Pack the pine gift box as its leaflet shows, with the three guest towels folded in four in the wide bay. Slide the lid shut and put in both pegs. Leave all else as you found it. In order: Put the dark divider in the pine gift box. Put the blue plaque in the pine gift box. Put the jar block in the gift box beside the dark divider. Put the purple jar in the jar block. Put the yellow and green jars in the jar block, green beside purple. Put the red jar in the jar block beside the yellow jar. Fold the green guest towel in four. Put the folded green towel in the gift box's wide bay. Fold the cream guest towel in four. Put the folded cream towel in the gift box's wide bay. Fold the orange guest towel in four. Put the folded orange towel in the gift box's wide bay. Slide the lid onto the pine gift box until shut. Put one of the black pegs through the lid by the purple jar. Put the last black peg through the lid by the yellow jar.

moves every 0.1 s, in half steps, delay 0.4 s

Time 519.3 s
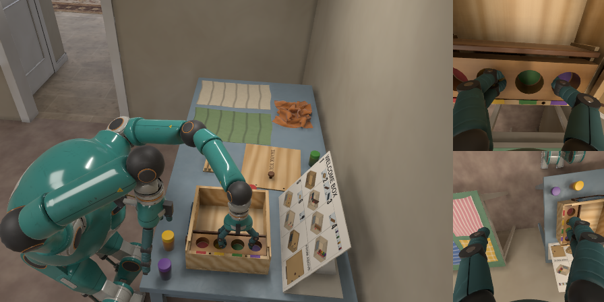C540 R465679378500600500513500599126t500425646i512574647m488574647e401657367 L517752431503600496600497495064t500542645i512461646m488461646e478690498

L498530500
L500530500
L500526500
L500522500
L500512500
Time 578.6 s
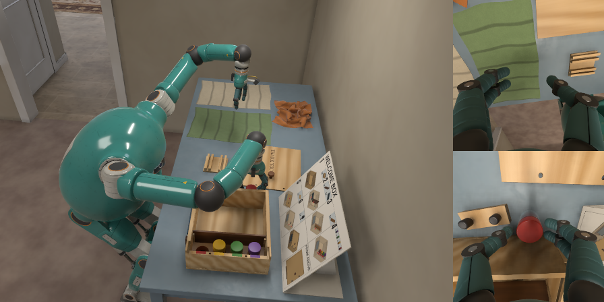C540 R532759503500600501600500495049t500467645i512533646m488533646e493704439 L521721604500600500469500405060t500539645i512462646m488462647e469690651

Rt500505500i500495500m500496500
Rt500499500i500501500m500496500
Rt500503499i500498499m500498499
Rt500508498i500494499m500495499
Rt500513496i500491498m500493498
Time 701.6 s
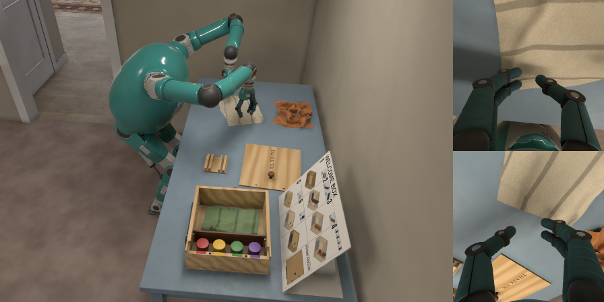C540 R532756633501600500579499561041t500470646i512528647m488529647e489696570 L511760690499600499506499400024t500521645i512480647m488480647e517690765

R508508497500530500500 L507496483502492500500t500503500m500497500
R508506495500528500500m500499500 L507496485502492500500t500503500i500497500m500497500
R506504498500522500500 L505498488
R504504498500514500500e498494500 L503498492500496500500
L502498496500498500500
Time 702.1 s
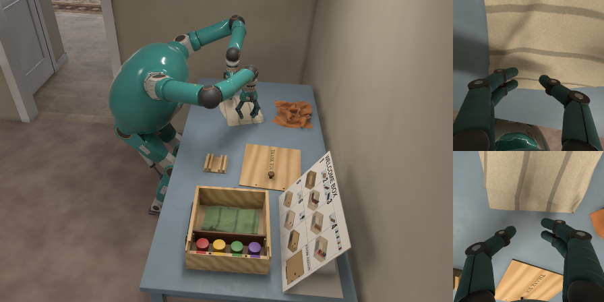C540 R534758631501600501594499533041t500471646i512528647m488529647e489697570 L514758683499600501516501401035t500527645i512474647m488474647e520689757

hold
R500500500500500500500
R500500500
B499500500
B490500500
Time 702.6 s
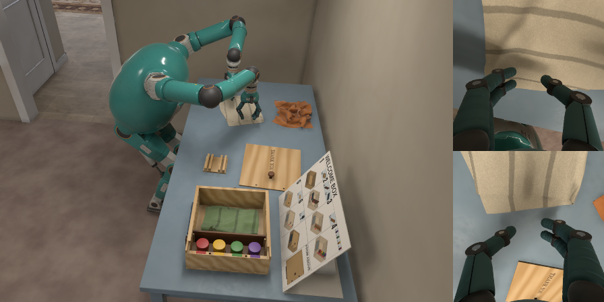C540 R535759631501600501598499520040t500471646i512528647m488528647e489697571 L515758681499600502520502402040t500529645i512472647m488472647e520688753

B476500500
B464500500
B461500500
B471500499
B488500499
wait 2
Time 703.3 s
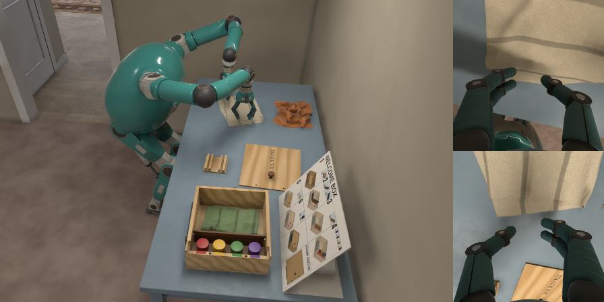C540 R527760632501600501598499520040t500471646i512528647m488528647e480697572 L506758682499600502520502402040t500529645i512472647m488472647e511689755

hold
hold
hold
hold
R502510502 L502510500
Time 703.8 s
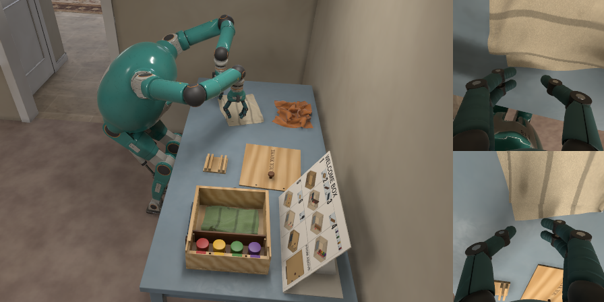C540 R519760633501600501598499519040t500471646i512528647m488528647e473697573 L499758683499600502519502402040t500529645i512472647m488472647e504688755

R500522504 L504520502
R500534504 L506532502
R502538506 L506536502
R502532506 L504532502
R502526504 L504524500
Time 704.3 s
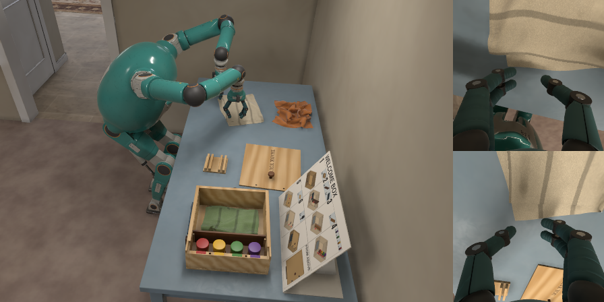C540 R519760633501600501598499519040t500471646i512528647m488528647e473697573 L499758683499600501519502402040t500529645i512472647m488472647e504689755

R500520502 L502518500
R500516500 L500516500
R500514500 L500516500
R500514500 L500514500
R500510500
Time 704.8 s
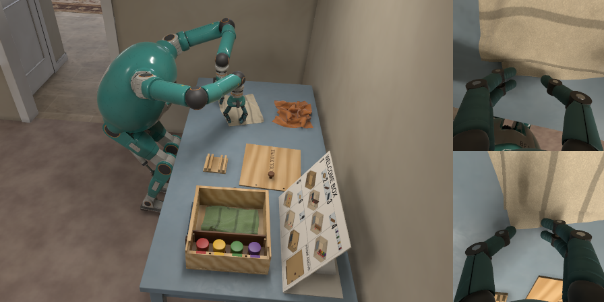C540 R519769634501600501598499519040t500471646i512528647m488528647e475701574 L500767683499600502519502402040t500529645i512472647m488472647e506694755

hold
hold
hold
Rm500499500 Lm500501500
Rt500506499i500496499m500495499 Lt500495499i500504499m500505499
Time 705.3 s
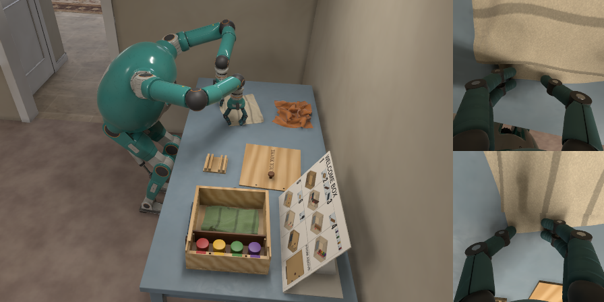C540 R519771634501600501598499519040t500471646i512528647m488528647e475703574 L500769683500600502519502402040t500529645i512472647m488472647e506695755

Rt500511497i500492498m500491497 Lt500490498i500508498m500508498
Rt500514496i500489498m500489497 Lt500487496i500510497m500510497
Rt500510497 L500506502t500490497i500508498
Rt500504500i500496500m500496500 Lt500495499i500504500m500504499
Rt500499502i500499501m500499501 Lt500500501i500501501m500500501
Rm500501501 Lt500502502i500499502
Rt500496502i500502502m500502501 Lt500503502i500498502m500498502
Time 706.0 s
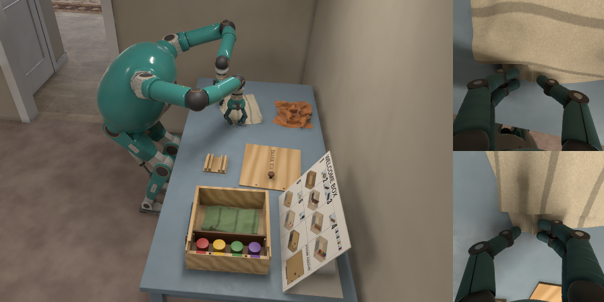C540 R519772634501600501598499519022t500481643i512521644m488519645e475703574 L500770683499600501519502402024t500520643i512479644m488480645e506695755

Rt500493502i500504502m500505501 Lt500505502i500496502m500496501
Rt500491502i500506501m500507501 Lt500507502i500494502m500495501
Rt500491502i500506502m500506501 Lt500507502
Rt500492502i500507502 Lt500508502i500493502
Rt500496502i500503502m500501501 Lt500505502i500496502m500501500
Rt500502500i500499500m500497499 Lt500505502i500496502m500501500
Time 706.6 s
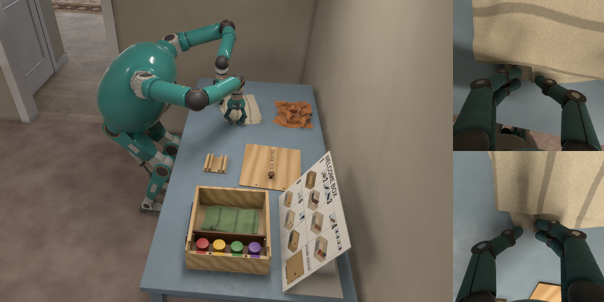C540 R519772634501600501598499519020t500482644i512519645m488520646e475703574 L500770683499600502519502402022t500519644i512481645m488479646e506695755

Rt500507498i500495499m500493498 Lt500503501i500497501
Rt500510497i500493498m500491497 Lt500498500i500501500m500503500
Rt500510497i500493498m500492498 Lt500493498i500505499m500505499
Rt500510497i500492498m500492498 Lt500488496i500509497m500509497
Rt500505499i500495500m500495500 Lt500485495i500511497m500511497
Rt500504500i500496500m500496500 Lt500485494i500512497m500512496
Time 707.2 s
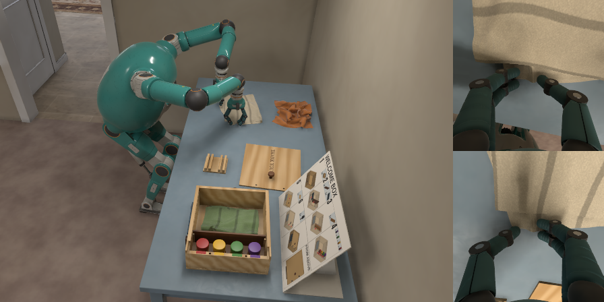C540 R519771634501600501598499519025t500479644i512521646m488522646e475703574 L500769683500600501519501402028t500523645i512478646m488477646e506695755

Rt500500501i500499501m500499501 Lt500490497m500508498
Rt500499502i500500502 Lt500495499i500505499m500504499
Rt500497502i500502502m500501501 Lt500499501i500502501m500500501
Rt500499502i500501502 Lt500501502i500500502m500499502
Rm500499500
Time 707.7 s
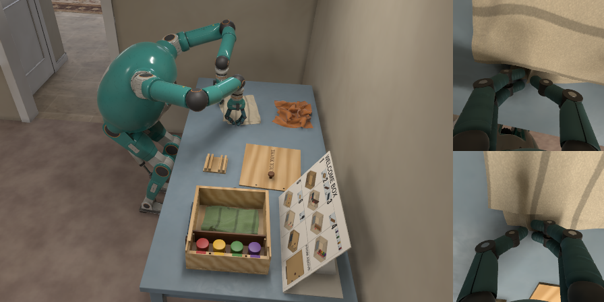C540 R519772634501600501598499519003t500491641i512511643m488512644e475703574 L500770683499600502519502402004t500509641i512488643m488488643e507695755

Rt500502500i500499501m500498500 Lt500499501i500501501m500500501
Rt500506497i500496499m500494498 Lt500497499i500502500m500502500
Rt500509496i500494498m500493498 Lt500495498i500503499m500503499
Rt500511495i500491497m500491497 Lt500492497i500506498m500506498
Rt500510495i500492497m500492497 Lt500491496i500507498m500507498
Rt500509496i500492497m500492497 Lt500487494i500510497m500509497
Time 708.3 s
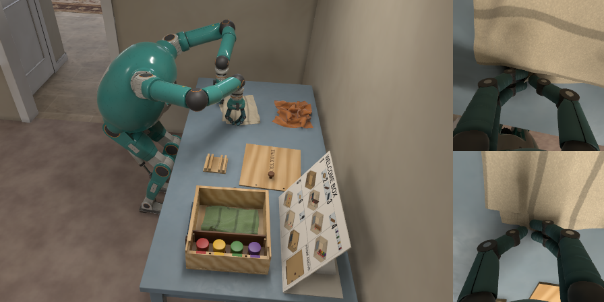C540 R519772634501600501598499519003t500490643i512510644m488511645e475703574 L500770683499600502519502402000t500508643i512491644m488491644e507695755

Rt500509496m500492497 Li500511496m500508497
Rt500509496i500492498 Lt500487493i500512495
Rm500492497 Lt500487493m500506497
Rt500510495i500492497 Lm500506497
Ri500492497m500491497
